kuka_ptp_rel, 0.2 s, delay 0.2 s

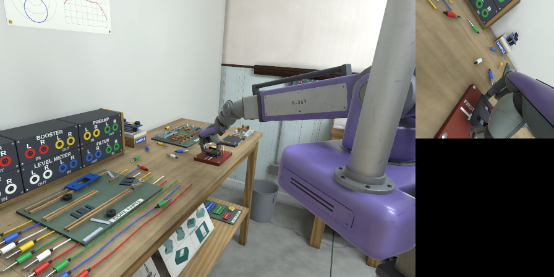R joints -10 74 62 13 -36 -45, 671 138 51, 17 -21 -96, 74 67 -1, 29, tips 14 12 122, 15 79 123, 7 33 70, -8 29 64, -17 31 56. Torso joints 701. Base. Camera -312 568 466, 87 -37 -32, -38 -92 5

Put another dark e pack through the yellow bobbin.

PTP_REL {A1 -0.06, A2 -0.08, A3 0.0, A4 -0.04, A5 0.09, A6 0.08}
GRIP(13.5)
